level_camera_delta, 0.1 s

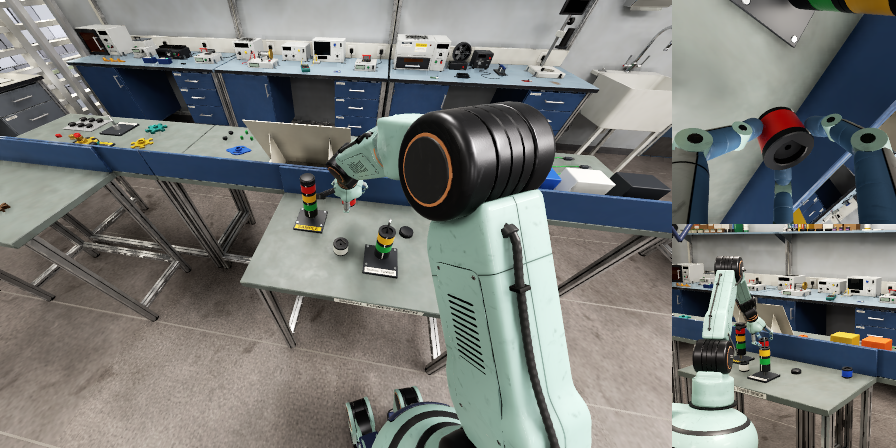R 45 521 603, 8 86 51, 13 -52 85, 47, tips 0 -31 145, 28 15 146, -28 15 146. Base. Camera 1501, 0 74 67, 100 0 0

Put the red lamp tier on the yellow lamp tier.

R509453489498470501485t500506498i487495496m512495496
